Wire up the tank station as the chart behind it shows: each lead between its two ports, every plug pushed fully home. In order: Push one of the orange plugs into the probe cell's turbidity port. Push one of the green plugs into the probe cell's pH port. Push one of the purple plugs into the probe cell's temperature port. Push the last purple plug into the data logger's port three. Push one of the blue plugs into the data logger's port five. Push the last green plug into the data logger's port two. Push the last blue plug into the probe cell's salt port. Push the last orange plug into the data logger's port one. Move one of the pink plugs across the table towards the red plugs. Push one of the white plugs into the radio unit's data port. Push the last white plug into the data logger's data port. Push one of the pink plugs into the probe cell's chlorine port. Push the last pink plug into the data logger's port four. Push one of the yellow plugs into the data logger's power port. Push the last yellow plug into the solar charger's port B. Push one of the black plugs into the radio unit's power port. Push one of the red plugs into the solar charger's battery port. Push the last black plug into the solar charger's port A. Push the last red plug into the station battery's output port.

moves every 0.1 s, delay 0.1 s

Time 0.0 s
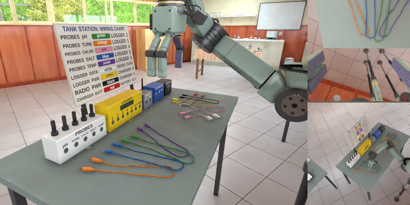C520 R511528378500600500545500589120e550510447

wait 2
R501501498499501500500
R502502495497503499500
R503503492495504498500e501501503
R505505489494505497500e502501504
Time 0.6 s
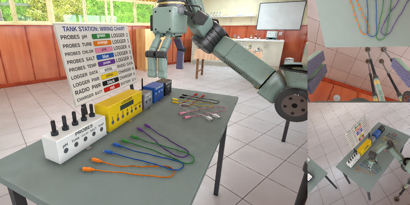C520 R511529377501600497548502588120e550510448

R507506486492508496500e503501505
R508506482490510495500e503503507
R510505479488512493500e503503508
R513504476486514491500e503504509
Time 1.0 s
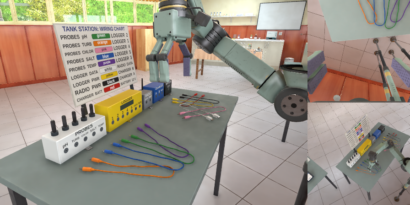C520 R514531370506599484559509580120e551510450

R515502474485516488500e504505510
R516499472484518485500e505505510
R517496470483521482500e505506512
R517492469483523479500e506507513
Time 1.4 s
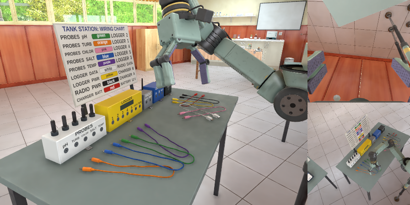C520 R521532358517590461579511560120e553512453

R517487469482525475500e507507514
R515482470482527471500e508508515
R512477471482528466500e508508516
R507473474483528462500e509508516
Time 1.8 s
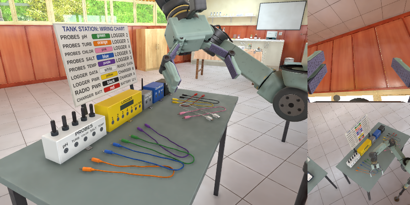C520 R528526345528567432596486525120e556514459

R501469478483529458500e510509516
R494467483483529453500e511510517
R485466489483530448500e512510518
R475469495483529445500
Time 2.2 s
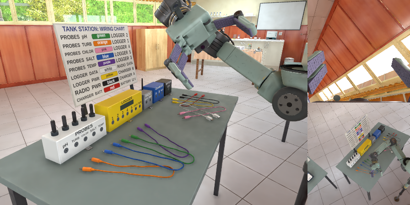C520 R528512336525530408571430496120e560517465

R467474502483528442500
R459482510482527439500
R453492519481526437500
R449504526480526436500
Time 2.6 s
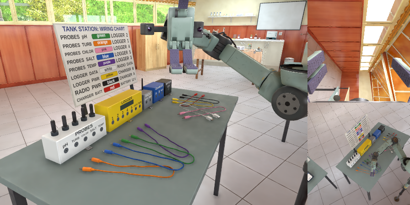C520 R512503338494497400489401504120e565520472

R448517532479526436500
R451531538477526435500
R456546545476528434500e516514515
R465560548476529436500e518510514
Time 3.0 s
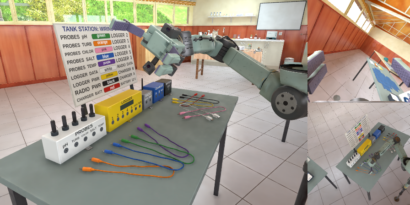C520 R491512352451494413422458547120e572524478

R477570550476530439500e518508512
R488575551477532441500
R497577549481532445500
R503570541488529454500e503504503
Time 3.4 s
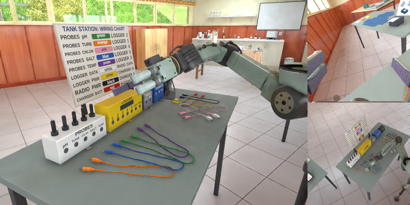C520 R482542373425528440454544577120e579529484

R505561535494526460500e493505498
R506551527500522465500e484504494
R508540519505516470500e477504490
R509531513508511473500e473503487
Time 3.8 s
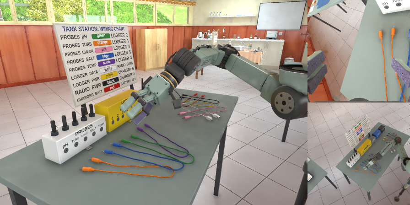C520 R484567388434566463515559579120e577532484

R508522506509507476500e470501484
R506514501510503478500e466502480
R505507496511500481500e466501478
R505502492510498484500e467500475
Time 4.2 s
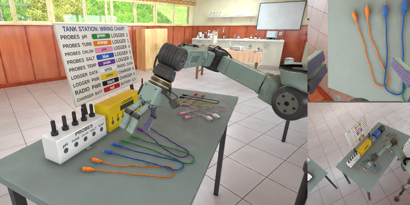C520 R488576390459589478539539583120e565534478

R506499490510496485500e469499474
R506498490509495487500e473500476
R507496491508495488500e476501477
R508496492506496489500e481500480
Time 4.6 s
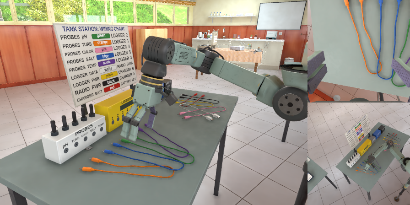C520 R491576386480597490540518590120e553535468

R508496492505496490500e484500482
R508496493505496491500e486500483
R507496494504497493500e489500486
R505496496503497494500e491499488
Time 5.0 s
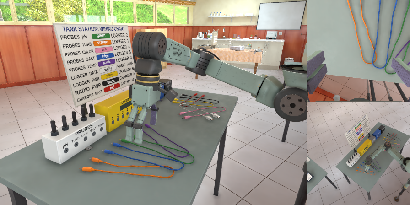C520 R494574383494600497536505593120e546535460

R504497497502498495500e493500491
R503499498502499497500e496501495
hold
hold
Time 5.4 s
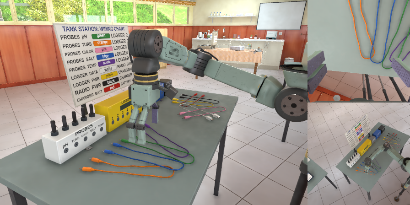C520 R496573382500600500534500594120e543535456

hold
B505501500
B518503500
B532506500
B539507500
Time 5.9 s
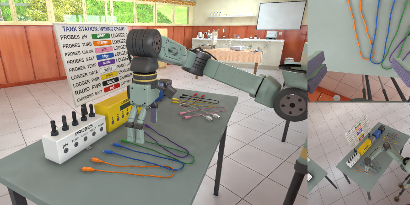C520 R494572383500600500534500594120e540535457

B534506501
B520504501
hold
hold
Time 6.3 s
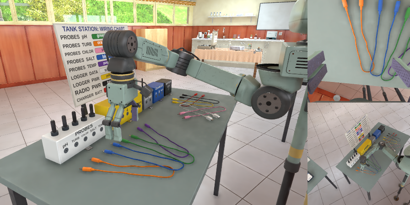C520 R479573387500600500534500594120e526535461

hold
hold
hold
hold
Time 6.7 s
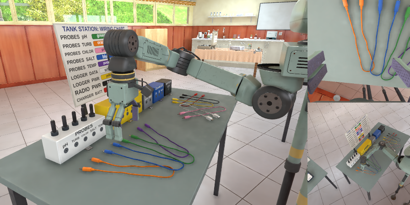C520 R480573386500600500534500594120e527535460

R494502503500500500460e502493500
R486506506500500500460e504489500
R474512512500500500460e500496498
R464516516500500500460e495507496
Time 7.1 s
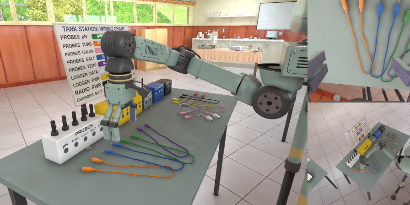C520 R477574388500600500534500594115e527532460

R457520520500500500460e491513493
R456523520500500501460e490514491
R463527516500500501466
R474529511
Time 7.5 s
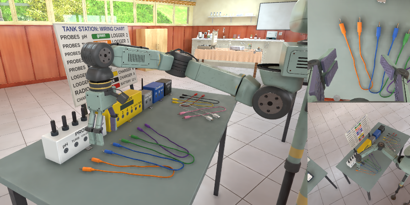C520 R460582395501600500534500594081e524537457

R486523506
R495514502
R499506500
hold
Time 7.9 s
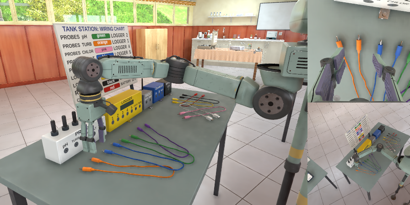C520 R452592398501600500534500594056e521542455

hold
R499504500500500500474
R499509499
R499517499
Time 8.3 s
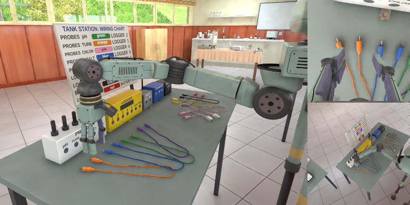C520 R452593398500600500534500594052e522543456

R500522500e501507503
R500525500
R500525500
R500519500
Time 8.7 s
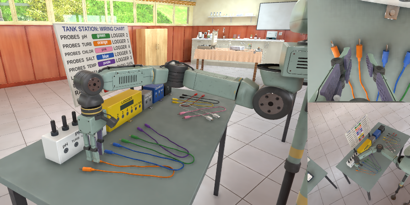C520 R452603398500600500534500594030e521547456

R500511500
R500505500
R500503500
hold
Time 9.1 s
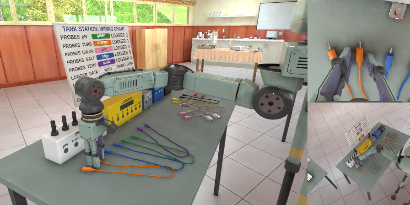C520 R452607398500600500534500594030e521550457

hold
R500501500
R500500500500500500490
R500500500500500500490
R500499500500500500471
hold
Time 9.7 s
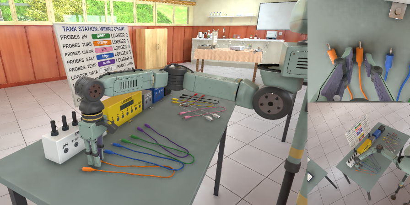C520 R452607398500600500534500594019e521550457

hold
R500500500
R500499500
R500495500
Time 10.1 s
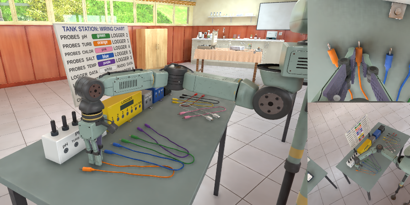C520 R452607398500600500534500594012e521550457

R500489500
R500480500
R499472501500501500500e500484497
R491474506500504500500
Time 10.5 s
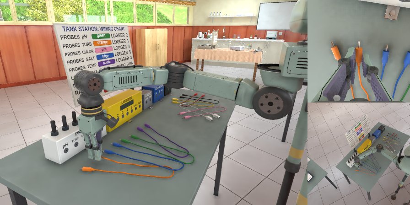C520 R452600398500600500534500594012e521548456

R483483511500507500500
R477498515500508500500
R475509516500507500500
R481512512
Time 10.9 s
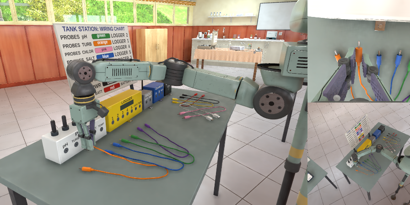C520 R444595403500600500543500590012e520544453

R490509506501502501500
hold
R499501500
hold
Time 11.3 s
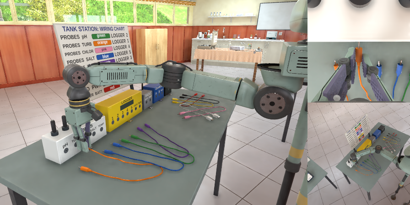C520 R440598406500600500546500589012e518546450

hold
R497500502500499500500
R495500504
R494501504
R494500503
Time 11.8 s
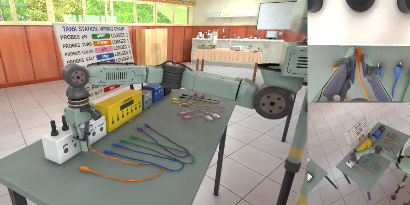C520 R439598406500600500545500589012e518546450

R493500504e498497495
R491500505e497497493
R488500507e497498492
R488500507
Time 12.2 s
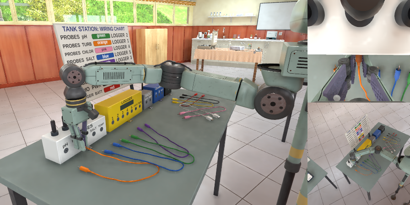C520 R436598408501600500545500589012e517546447

R489501506
hold
hold
R497501502
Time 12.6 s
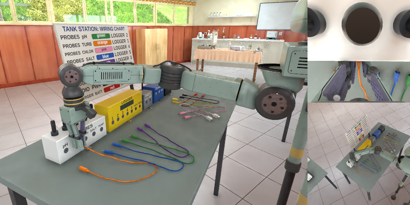C520 R435598409501600500545500589012e516546446

R501501500
hold
R501500500
hold
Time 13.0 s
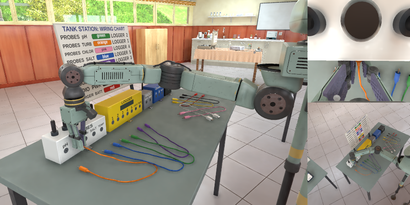C520 R435598409500600500545500589012e517546447

hold
R501500500500500500513
hold
hold
hold
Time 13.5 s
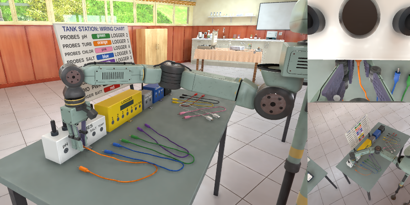C520 R435598409500600500545500589023e517546447

hold
hold
R501498499
R503493498
R509486498
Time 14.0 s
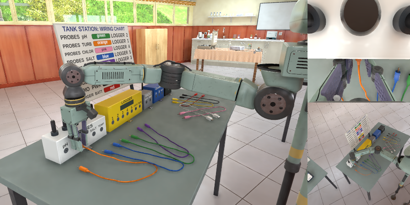C520 R436598408500600500545500589025e517546447

R517479499
R525480506500500500531
R534487517e522492535
R541494527e531494544
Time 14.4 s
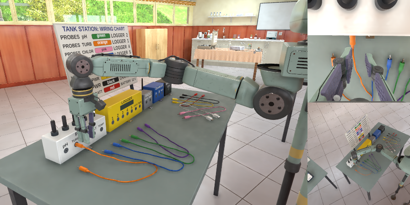C520 R444590410499600500545500589028e520542453

R546498533e536497546
R547501535e540501545
R544505533e538503538
R536507527e532505529
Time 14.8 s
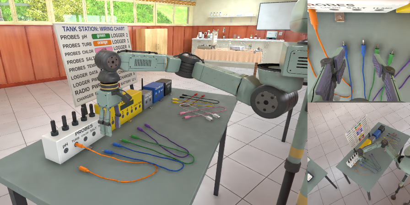C520 R463590424499600500545500589056e535541473

R524507518e522504518
R513506509
R505503504
hold
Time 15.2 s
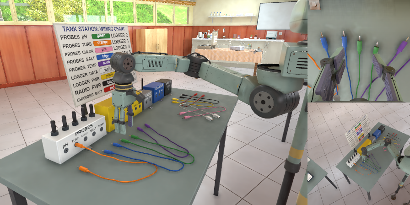C520 R472592431499600500545500589056e546542482

hold
hold
R500504500500501500474
R500509500
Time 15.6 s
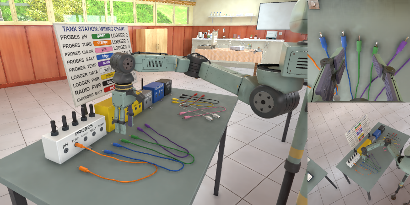C520 R473592431500600500545500589056e546542482

R500516500
R500522500
R500524500
R500523500
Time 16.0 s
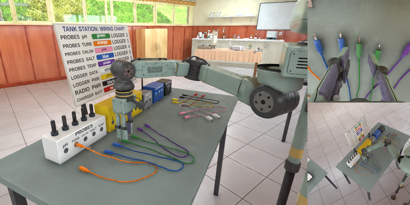C520 R473600431500600500546500589033e546546483

R500517500e500507501
R500511500e501502501
R500505500
hold
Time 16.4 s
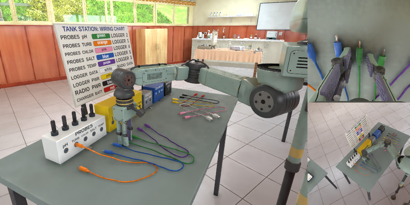C520 R473607431500600500546500589030e546549484

hold
R500500500500500500470
hold
hold
hold
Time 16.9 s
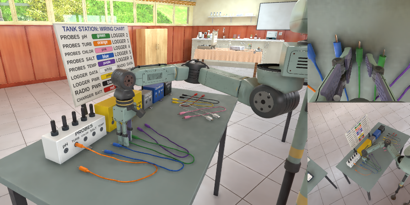C520 R473607431500600500546500589024e546550484

hold
hold
R500499500
R500494500
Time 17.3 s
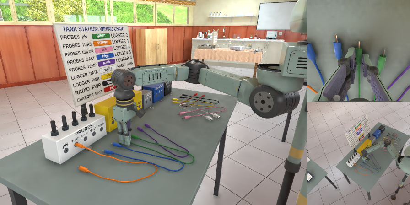C520 R473607431500600500546500589012e546550484

R500487500
R500476499
R499468496
R495470485e489482489
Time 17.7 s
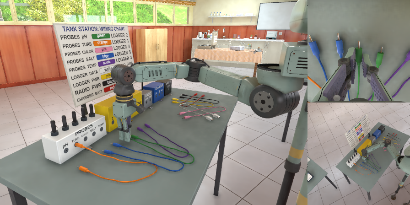C520 R473601431500600500546500589012e546547483

R491476473e482484483
R483484462e472488474
R475491455e466493467
R466497452e461497459
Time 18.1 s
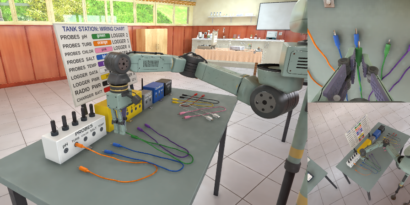C520 R469590420500600500546500589012e539541476

R460501454e461502454
R454506460e464505451
R452510469e469507451
R453516480e475509455
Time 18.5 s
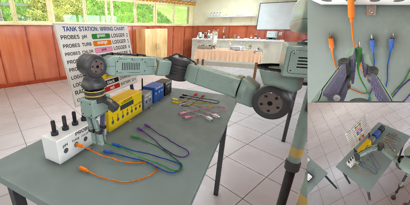C520 R452590401501600500546499589012e522541456

R461519493e483510466
R474517501e489510479
R487511504500500501500e496506492
R495505504
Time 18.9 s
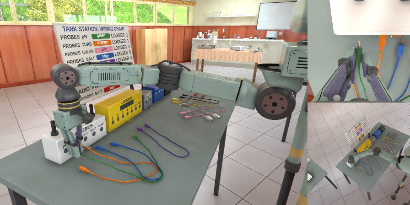C520 R436597395501600500546500589012e514545440

R498502502
hold
hold
R498500502
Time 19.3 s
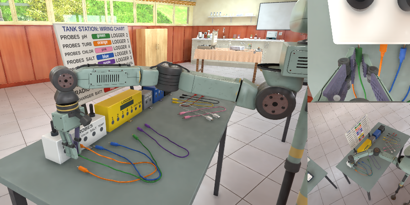C520 R435598396500600500546500589012e514546439

R496500503
R495501503
R495501503
R493500504
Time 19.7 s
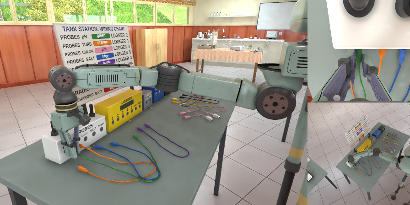C520 R433598397500600500546500589012e513546438

R490500505
R488501507
R487501507
hold
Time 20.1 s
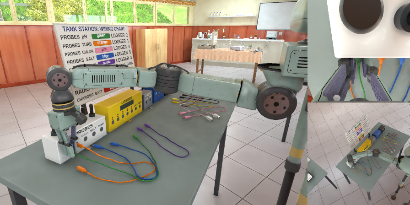C520 R431598398502600500546500589012e512546434

R492501505
hold
hold
R496501502
R500501500
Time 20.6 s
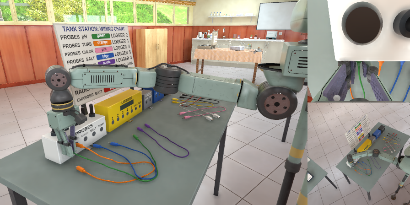C520 R430598399501600500545500589012e512546434

R501500500
hold
hold
R500500500500500500513
